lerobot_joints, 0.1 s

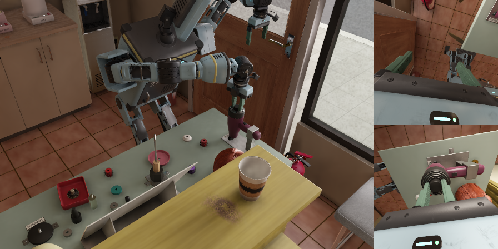R joints 141 -9 -102 58 116 -88 150, 533 93 998, -1 1 -100, 100 8 0, 28. L joints 48 129 6 111 134 -97 20, 327 425 1156, 0 0 -100, 0 -100 0, 110. Torso joints 362. Base. Camera 1335 -890 1900, -59 50 -63, 64 77 2
{"right_j1.pos": 140.9, "right_j2.pos": -8.6, "right_j3.pos": -102.0, "right_j4.pos": 58.3, "right_j5.pos": 115.7, "right_j6.pos": -88.3, "right_j7.pos": 149.6, "right_grip.pos": 26, "left_j1.pos": 48.0, "left_j2.pos": 129.0, "left_j3.pos": 5.6, "left_j4.pos": 111.5, "left_j5.pos": 134.5, "left_j6.pos": -97.4, "left_j7.pos": 20.2, "left_grip.pos": 100, "t1.pos": 362.1, "forward.pos": 0.0, "left.pos": 0.0, "turn_left.pos": 0.0}

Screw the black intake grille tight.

{"right_j1.pos": 141.4, "right_j2.pos": -8.8, "right_j3.pos": -103.0, "right_j4.pos": 58.3, "right_j5.pos": 116.6, "right_j6.pos": -87.6, "right_j7.pos": 168.4, "right_grip.pos": 20, "left_j1.pos": 47.9, "left_j2.pos": 128.9, "left_j3.pos": 5.6, "left_j4.pos": 111.4, "left_j5.pos": 134.4, "left_j6.pos": -97.4, "left_j7.pos": 20.2, "left_grip.pos": 100, "t1.pos": 362.1, "forward.pos": 0.0, "left.pos": -0.1, "turn_left.pos": 0.0}
